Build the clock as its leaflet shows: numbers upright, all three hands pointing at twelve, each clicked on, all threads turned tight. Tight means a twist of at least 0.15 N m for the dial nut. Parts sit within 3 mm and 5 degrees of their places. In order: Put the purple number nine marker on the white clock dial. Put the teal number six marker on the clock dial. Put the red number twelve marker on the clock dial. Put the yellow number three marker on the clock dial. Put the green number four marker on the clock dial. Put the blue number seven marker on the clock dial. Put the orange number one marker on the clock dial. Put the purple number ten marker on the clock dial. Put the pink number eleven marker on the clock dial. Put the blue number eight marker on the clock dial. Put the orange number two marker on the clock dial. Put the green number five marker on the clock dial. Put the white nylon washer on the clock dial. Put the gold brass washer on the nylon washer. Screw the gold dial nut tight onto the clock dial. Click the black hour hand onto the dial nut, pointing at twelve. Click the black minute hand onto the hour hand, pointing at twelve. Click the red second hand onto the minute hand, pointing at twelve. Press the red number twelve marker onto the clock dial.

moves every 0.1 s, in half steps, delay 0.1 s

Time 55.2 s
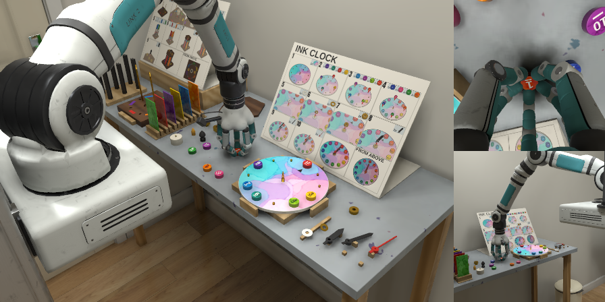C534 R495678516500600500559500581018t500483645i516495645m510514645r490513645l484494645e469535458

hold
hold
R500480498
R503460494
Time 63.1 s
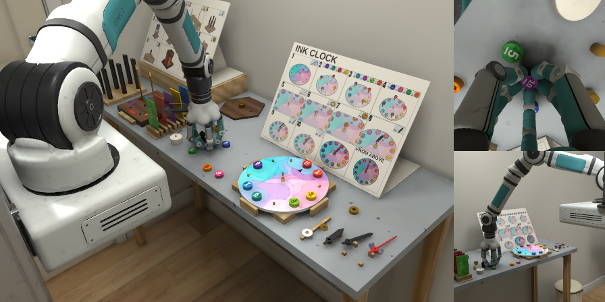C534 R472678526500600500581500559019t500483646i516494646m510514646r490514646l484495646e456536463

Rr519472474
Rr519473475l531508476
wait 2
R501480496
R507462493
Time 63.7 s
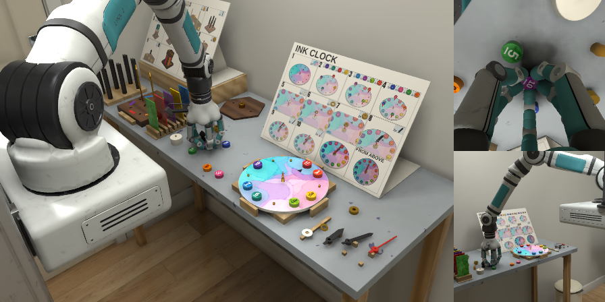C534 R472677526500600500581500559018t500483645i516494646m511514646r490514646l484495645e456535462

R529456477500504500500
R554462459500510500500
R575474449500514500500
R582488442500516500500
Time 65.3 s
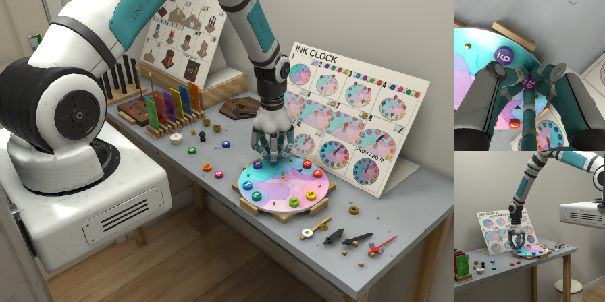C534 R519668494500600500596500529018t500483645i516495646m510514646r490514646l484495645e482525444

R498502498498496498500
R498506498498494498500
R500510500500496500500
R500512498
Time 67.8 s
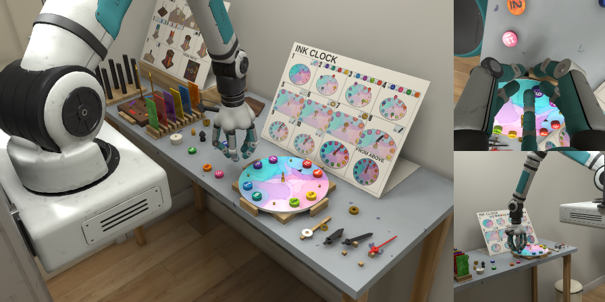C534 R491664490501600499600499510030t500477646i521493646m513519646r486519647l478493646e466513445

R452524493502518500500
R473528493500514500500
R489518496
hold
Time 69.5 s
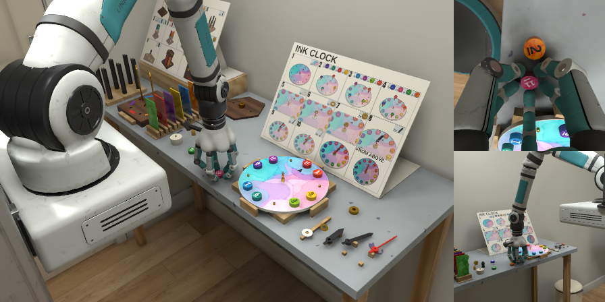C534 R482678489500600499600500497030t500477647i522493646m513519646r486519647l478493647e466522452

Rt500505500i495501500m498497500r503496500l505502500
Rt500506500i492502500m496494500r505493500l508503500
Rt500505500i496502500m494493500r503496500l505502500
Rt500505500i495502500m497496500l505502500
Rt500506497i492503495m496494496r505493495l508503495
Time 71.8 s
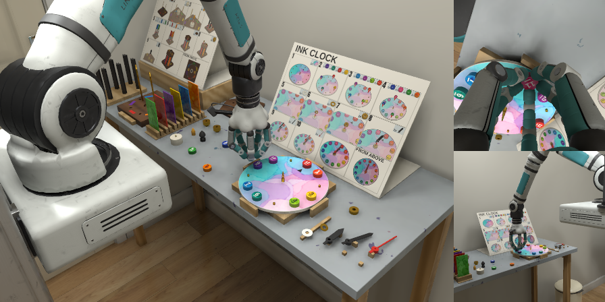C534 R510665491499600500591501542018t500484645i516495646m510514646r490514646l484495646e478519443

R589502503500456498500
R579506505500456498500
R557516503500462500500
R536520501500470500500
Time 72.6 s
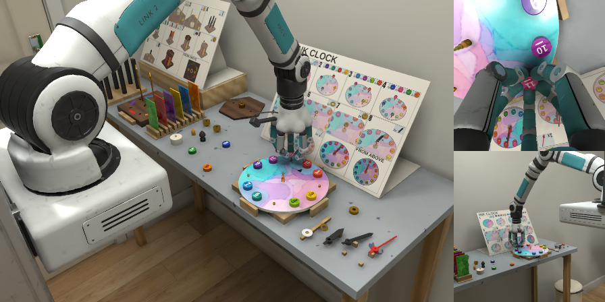C534 R531669493500600500565500576018t500484645i516495646m510514646r490514646l484495646e488529442

hold
hold
R498502498
R498504498
R500508498
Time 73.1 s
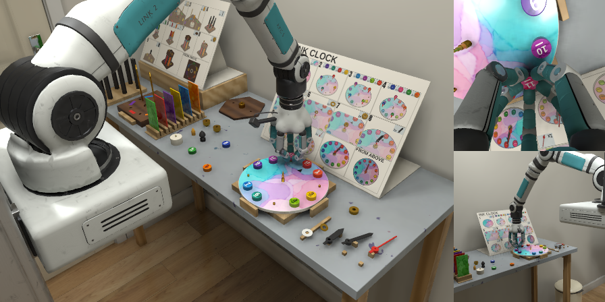C534 R531669493500600500565500576018t500484645i516495646m510514646r490514646l484495646e488529443

R500512498
R500514498
R500512498
R501516496
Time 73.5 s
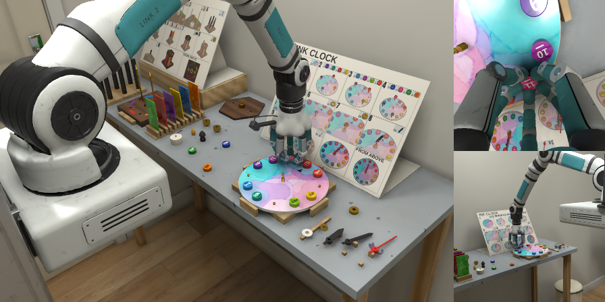C534 R531671493500600500565500576018t500484646i516494646m510514645r490514646l484495646e488531443

R499520496
hold
hold
hold
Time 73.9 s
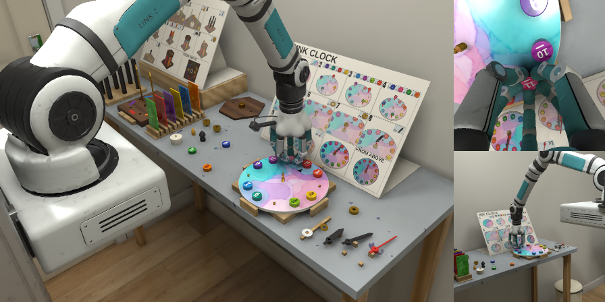C534 R531671493500600500565500576018t500484646i516494646m510514645r490514646l484495646e488531443

R498508498t500513493i482506489m489485490r511485489l518506489
R499498496t500501500i499500500m500499500r500499500l501500500
R499496496t500499500i501500500m500501500r500501500l499500500
R498494498
R496480499t500500499i500500499m500500499r500500499l500500499
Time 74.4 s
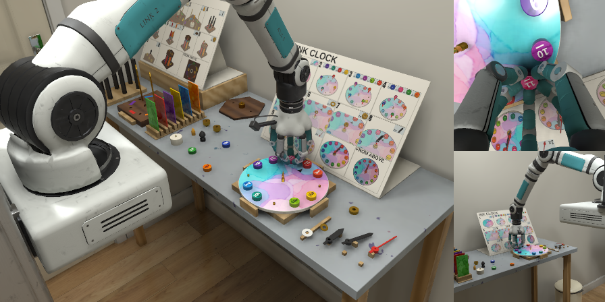C534 R531671493500600500565500576022t500481647i518494647m511515646r488515647l482494647e488531443

R489464506500498500500t500500499i500500499m500500499r500500499l500500499
R467460522500494500500t500497499i503499499m502502499r499502499l498499499
R442468538500490500500t500496500i504499500m502503500r498503500l496499500
R425480553500486500500t500496501i504499501m502503501r498503501
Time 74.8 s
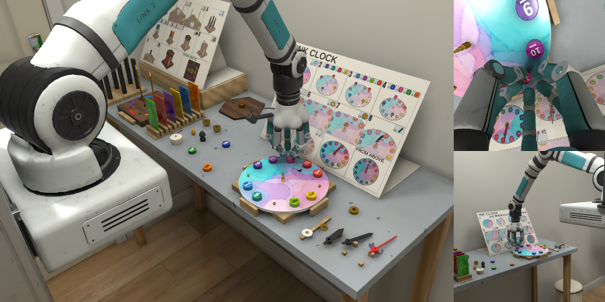C534 R527665497500600500563500578024t500480645i519494645m512516645r488516646l481494646e483525444

R419490560500484500500
R417496562500482500500m501501501
R415498561502480502500l499499501
R415500561502482502500
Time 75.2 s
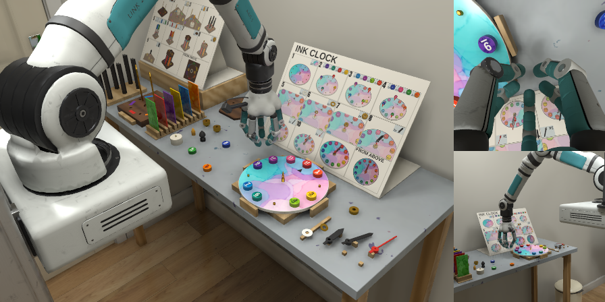C534 R509663510501600499552500585030t500477646i521493646m513518646r487518646l478493646e473526451

R416502559500482500500
R423508555500482500500
R434514547502482500500
R455524532502484500500
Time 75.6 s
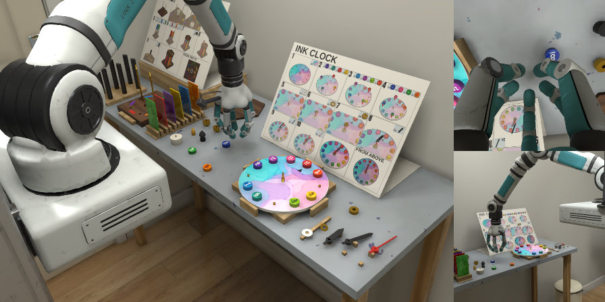C534 R491665523500600499540501592030t500477646i522493646m513518646r487518647l478492647e464530457

R474530518502488500500
R489520504500494502500
R496504499
hold
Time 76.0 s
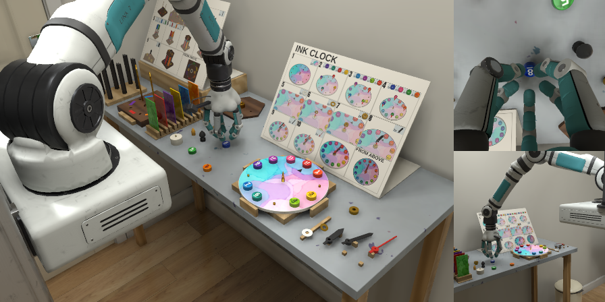C534 R487670527500600499533501594030t500477646i522493646m513518646r487518647l478492647e463534460

hold
R500512498502500500500
R500526498
R500530498
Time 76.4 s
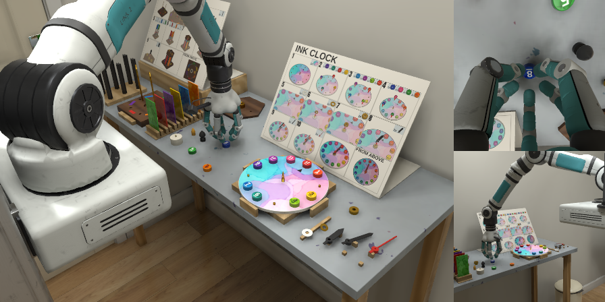C534 R486673527500600500533501594030t500477646i522493646m513518646r487518647l478492647e463536460

R500526498502500498500
R499520496
R499510496
R498504498500500500500
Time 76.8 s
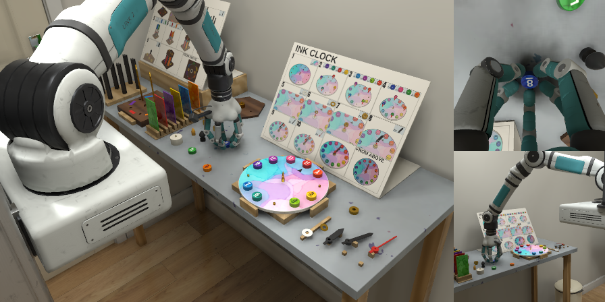C534 R486677527500600500533500594030t500477646i522493646m513518646r487518647l478492647e463539461

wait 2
Rt500501500i499500500m500499500r501499500l502501499
Rt500505500i496501500m498496500r503496500l505502500
Rt500508500i492503500m495494500l509503500
Rt500505500i496502500m497497500r503496500l504502500
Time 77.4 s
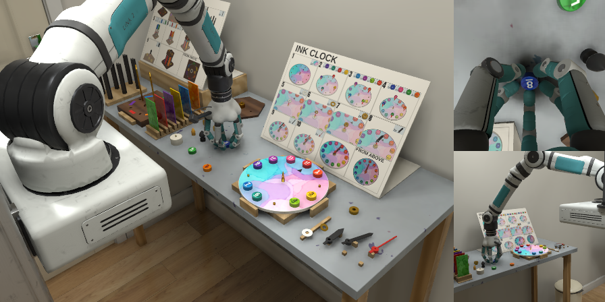C534 R486678527500600500533500594026t500480647i520493646m513517646r488517647l480493647e463540462

Rt500501500i495502500l505502500
Rt500509494i488504492m492489492r509488492l513504492
Rt500519488i475508482m485478482r516478482l525508482
R500500498t500526483i467510473m479471473r521471472l534511472
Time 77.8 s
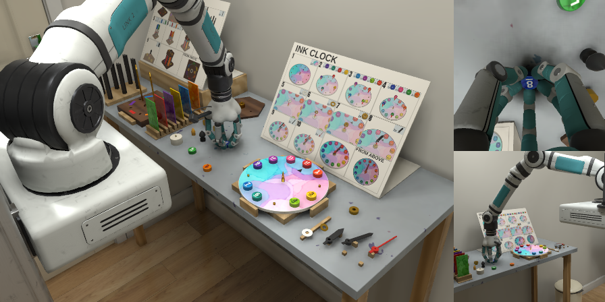C534 R486678527500600500533500594020t500483646i517495646m511515646r490515646l484495646e463540462

Rt500524484m480472474r520472474
Rm480473475l532510475
Ri469511475
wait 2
R501480496
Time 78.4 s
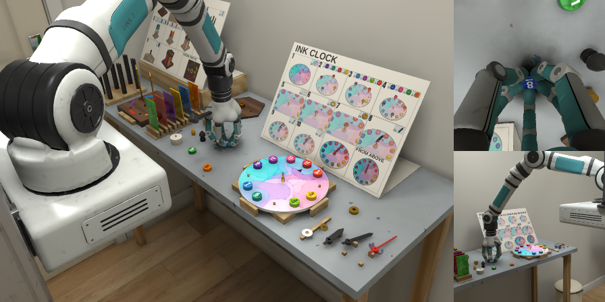C534 R486678527500600500533500594018t500484646i516495646m511514645r490514646l484495646e463540462

R501464492
R507452473
R514452448
R522464427
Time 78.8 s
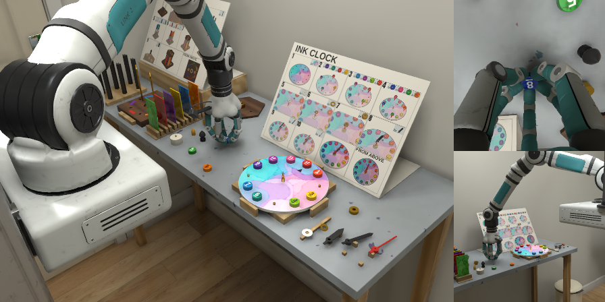C534 R488670523500600500533500594018t500484646i516495646m511514645r490514646l484495646e464530457

R527480411
R530490406500502500500
R530496406
R528498406
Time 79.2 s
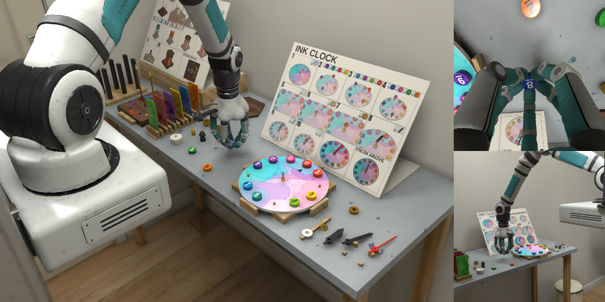C534 R494667505500600501534499594018t500484646i516495646m511514645r490514646l484495646e469520450

R528498406
R527500411498502500500
R523502423
R517506440
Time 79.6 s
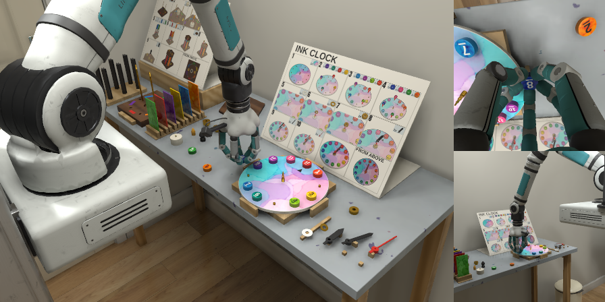C534 R500667486500600501535499594018t500484646i516495646m511514645r490514646l484495646e474515442

R512510458
R506508477
R502502490
hold
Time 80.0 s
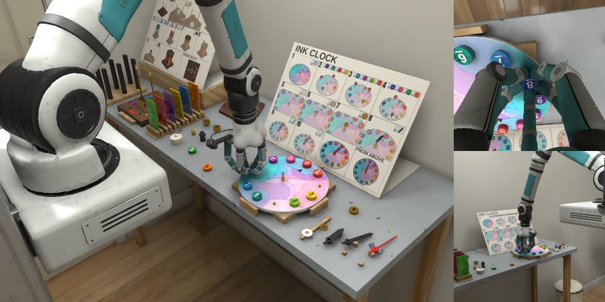C534 R502669478500600500535500594018t500484646i516495646m511514645r490514646l484495646e476515441

hold
R500500498
R500504498
R500508498
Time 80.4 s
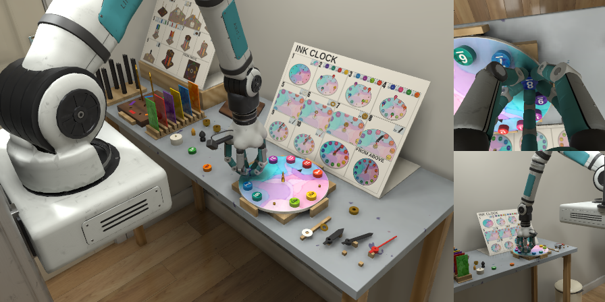C534 R502669478500600500535500594018t500484646i516495646m511514645r490514646l484495646e476515441

R500510498
R500512498
R500514498
R498514498
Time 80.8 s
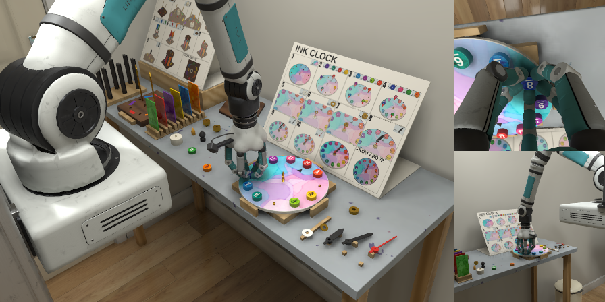C534 R502671478500600500535500594018t500484646i516494645m510514645r490514646l484495646e477517442

R498518498
hold
hold
hold
R499506496t500512493i483506489m489485489r511485489l518506489
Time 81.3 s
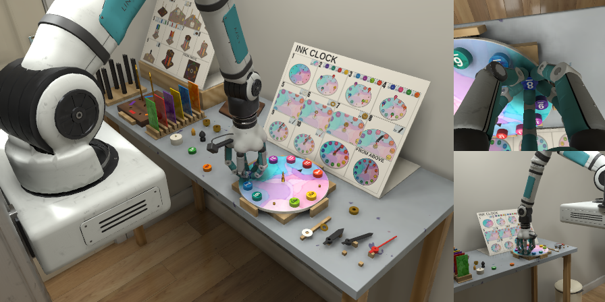C534 R502672479501600500535500594018t500484645i516495645m511514645r490514645l484495645e477517443

R499496496t500501500i499500500m500499500r500499500l501500500
R501494496t500499500i501500500m500501500r500501500l499500500
R498492498
R496478499t500500499i500500499m500500499r500500499l500500499
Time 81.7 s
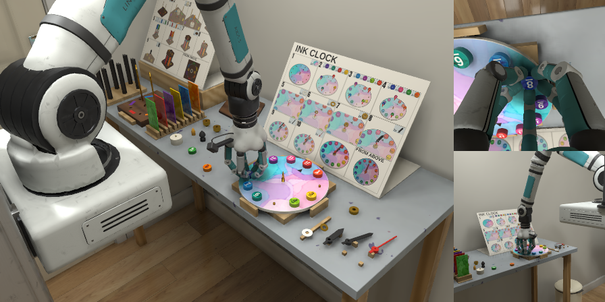C534 R502671479500600500535500594023t500482646i518494646m512516646r489516646l482494647e477516442

R489464504500498500500t500500499i500500499m500500499r500500499l500500499
R465460522500488500500t500497500i502499500m502502500r499501500l498499500
R438470539500474500500t500496501i504499501r498502501l496499501
R419482552500462500500t500496501r498502501l496499501
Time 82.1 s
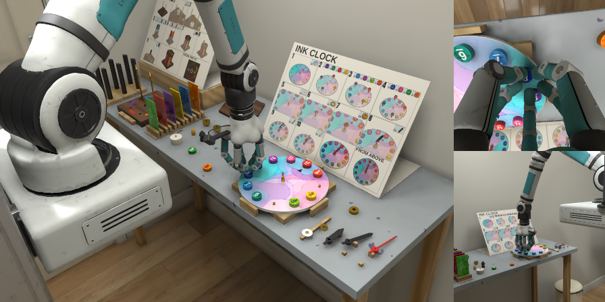C534 R497665482500600500529500596024t500480646i518494645m512517645r489516646l481494646e470511442

R414494557500454502500i503499501m501502501
R419504554500452502500t500498500r499502500l498499500
R429514544502454500500t500499500r499501500
R450526529502460500500
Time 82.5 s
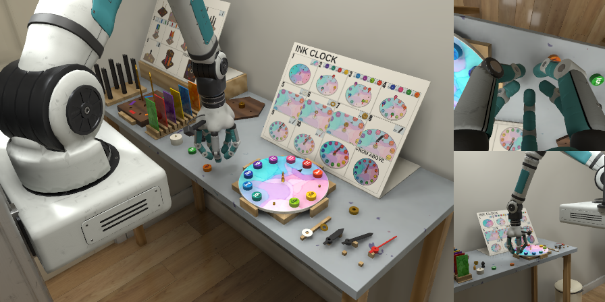C534 R479664494500600499495501600030t500477646i522493646m513519646r487518646l478493647e460513448

R473532515502468502500
R489522506500482502500
R496506499500494500500
hold
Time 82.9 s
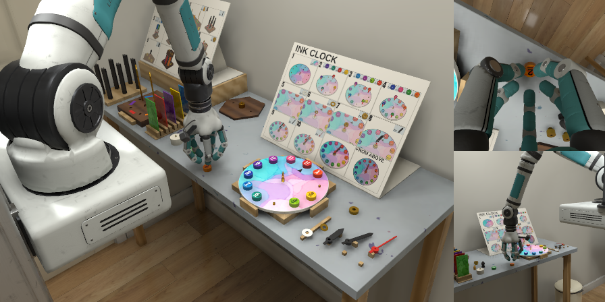C534 R474670498500600499476501597030t500477646i522493647m513519646r487519646l478493646e458517452

hold
R500512498
R500526498
R500530498502500500500
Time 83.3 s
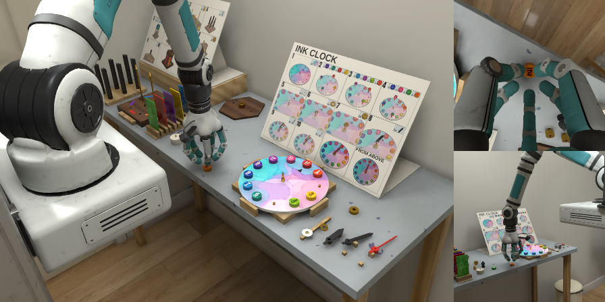C534 R473672498500600500476500597030t500477646i522493647m513519646r487519646l478493646e459519453

R500526498
R500518498
R500512498
hold
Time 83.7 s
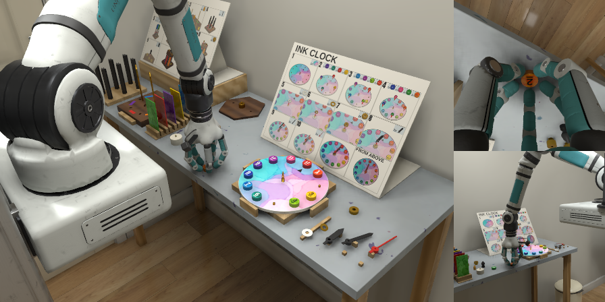C534 R473677498500600500476500597030t500477646i522493647m513519646r487519646l478493646e460523455

hold
Rt500501500i499501500m499499500r501499500l501500500
Rt500505500i495502500m497496500r503496500l505501500
Rt500508500i492503500m495493500r505493500l508503500
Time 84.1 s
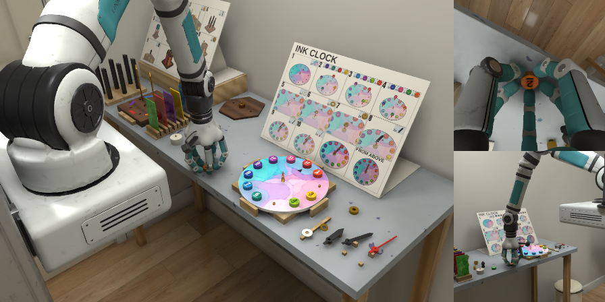C534 R474677498500600500476500597028t500478646i521493647m513518647r487518647l478493647e460523455

Rt500504500i495501500m497496500r503496500
Rt500500501r500499500
Rt500506497i491503495m495493495r505493495l508502495
Rt500516491i478507486m487481486r514481486l521506486
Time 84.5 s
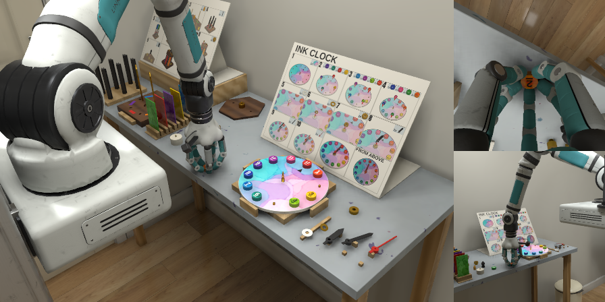C534 R474677498500600500476500597022t500481647i518494647m511515647r489515647l482494648e460523455

Rt500524484i468511475m480473475r520472475l531510475
Rt500525482i466511472m479471473r521472473l533511473
Rt500524483i467511473r520472474l532512474
Rt500523484i467510474l531512475
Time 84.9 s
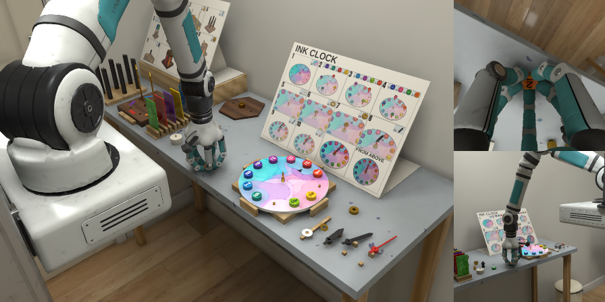C534 R474677498500600500476500597018t500484645i516495646m510514646r490514646l484493646e460523455

Rl531513475
Rm480471474r521472474
R499496496
R501480496
R505460497
R528444491500504500500
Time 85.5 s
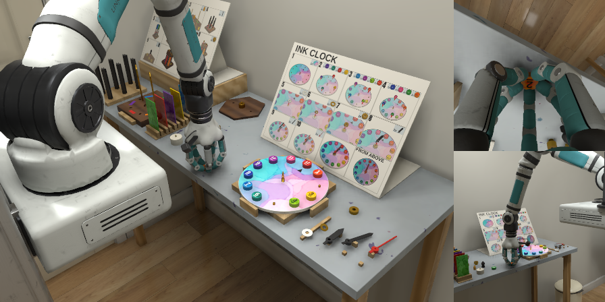C534 R474675498500600501476499597018t500484645i516495646m510514646r490514646l484495646e459520453

R554442482500508500500
R580458474500512500500
R598478468500514500500
R608492467500514500500
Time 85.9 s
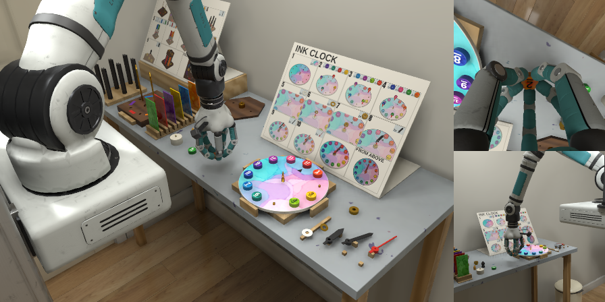C534 R487665494500600501483499598018t500484645i516495646m510514646r490514646l484495646e467514446

R610496468500514500500
R606498467498514500500
R606498465498514500500
R605498461500514498500
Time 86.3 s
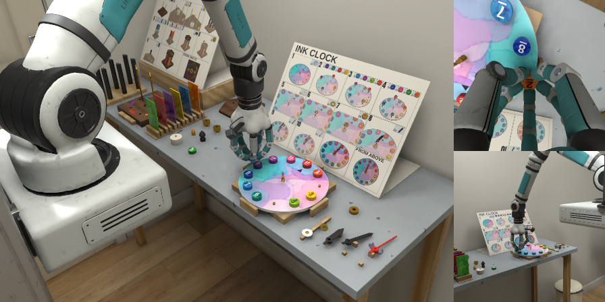C534 R511664487499600500493500600018t500484645i516495646m510514646r490514646l484495646e480517441

R604498455500514498500
R598498445500514498500
R590500436500514500500
R576502431500514500500
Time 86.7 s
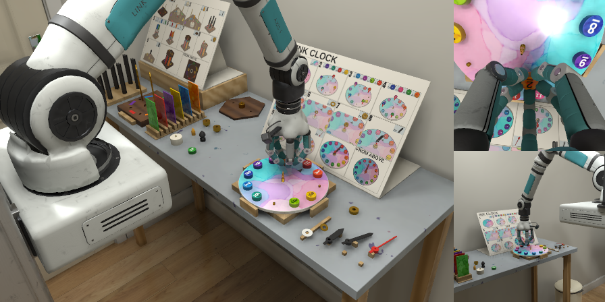C534 R533665477499600500504500600018t500484645i516495646m510514646r490514646l484495646e491520433

R562504432500514498500
R543514447500512498500
R527522464498510498500
R512516482
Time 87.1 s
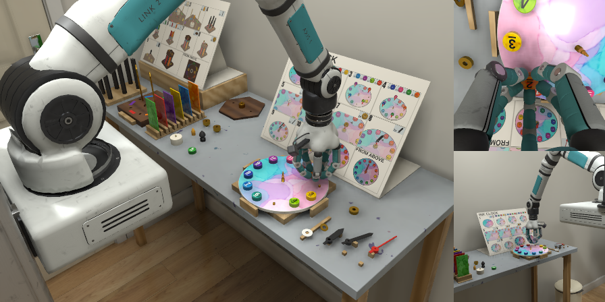C534 R545667465500600501513499599018t500484645i516495646m510514646r490514646l484495646e497523428

R503504494500502500500
hold
hold
R498500498
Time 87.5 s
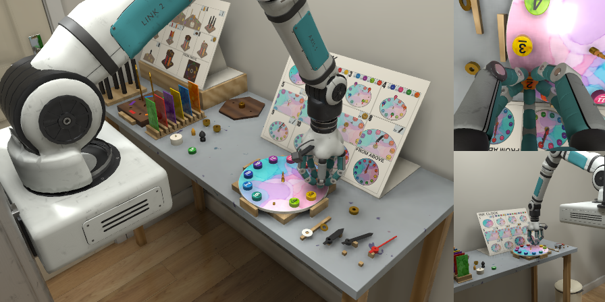C534 R546669463500600500515500599018t500484645i516495646m510514646r490514646l484495646e498524428

R498504498
R498510500
R498512500
R498514498
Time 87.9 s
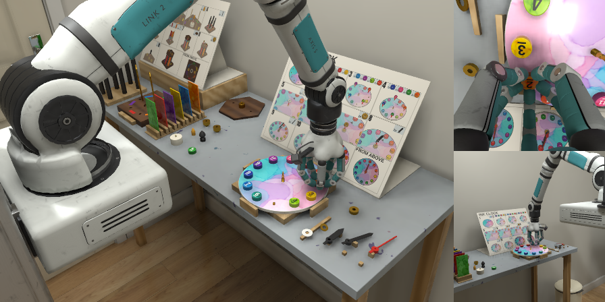C534 R546671463500600500515500599018t500484645i516495646m510514646r490514646l484495646e498525428

R498514498500500498500
R498516498
R498520498
Rm480472474r520472474l532510474
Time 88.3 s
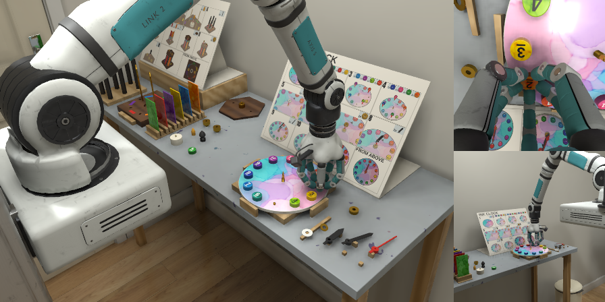C534 R546671464501600501515499599018t500483645i516495646m510514646r490514646l484495646e498526428

hold
hold
R498508498t500513493i482506489m489485489r511485489l518506489
R498498498t500501500i499500500m500500501r501500500l500501500
R498494498t500499500i501500500m501500500r500501500l499500500
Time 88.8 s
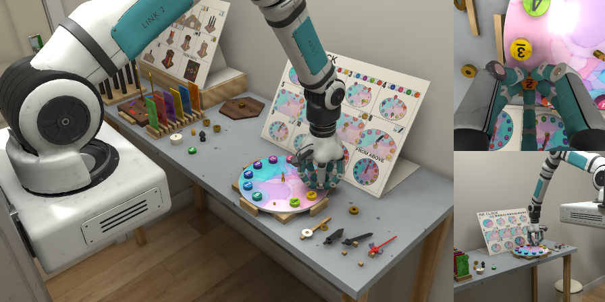C534 R546671464500600500515500599020t500483646i517495646m510515646r489514646l483494646e498526428

R498492498m501500500
R496478499t500500499i500500499m500500499r500500499l500500499
R491464506t500499499i500500499m500500499r500500499l500500499
R472460527t500497500i503499500m501502500r499502500l498500500
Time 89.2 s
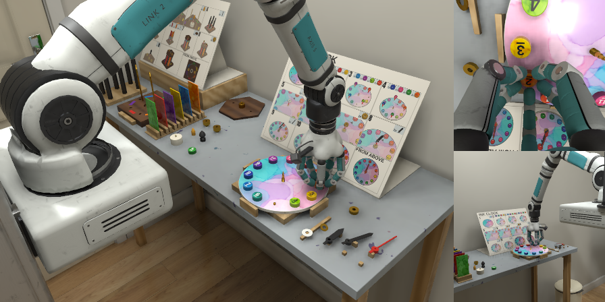C534 R545667464501600500515500599022t500481645i518495646m511515646r489515646l482494646e496522428

R454468550i504498500m502503500r498503500l497499500
R437482565t500497501i504498501m502503501r498503501l497499501
R427492572500502500500
R420498568t500498501l498499501
